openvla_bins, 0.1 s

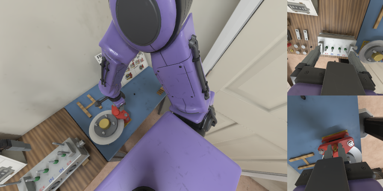R -144 73 591, 0 56 83, 68 61 -41, 21. L -485 230 346, 0 56 83, 70 -60 40, 94. Base. Head -46 56. Camera 660, 0 -56 -83

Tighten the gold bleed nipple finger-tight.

128 128 128 128 106 97 57 128 128 128 128 128 128 255 128 128 128 128 128
